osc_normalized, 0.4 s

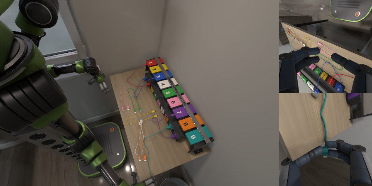R 344 -450 -3, 81 15 -57, 58 -11 80, 6, tips 0 -13 129, 12 9 131, -12 11 131. L 229 157 117, 24 -53 -82, 0 84 -54, 25, tips 0 22 130, 12 -20 130, -12 -21 131. Base. Camera 254 -455 910, 20 54 -82, 94 -33 1

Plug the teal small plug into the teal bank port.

[-0.001, -0.006, 0.172, 0.000, 0.001, 0.006, 1.00, 0.000, 0.000, 0.000, 0.000, 0.000, 0.000, 0.000, 0.000, 0.000, 0.000, 0.000, 0.000, 0.000, 0.000, 0.000, 0.60, 0.000, 0.000, 0.000, 0.000, 0.000, 0.000, 0.000, 0.000, 0.000, 0.000, 0.000, 0.000]
